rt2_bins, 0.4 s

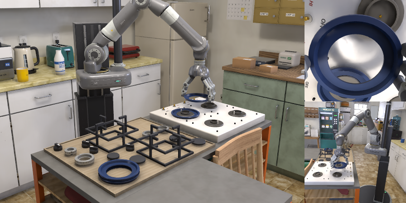R 331 508 122, -1 -1 -100, 75 67 -1, 147, tips 0 -86 177, 30 79 179, 0 85 178, -30 80 178. Base. Camera 1930 -376 645, -89 34 -30, 36 93 0

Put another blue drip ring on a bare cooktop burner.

0 117 183 119 128 128 105 33 128 128 128 128 128 128 128 128 128 128 128 128 128 128 128
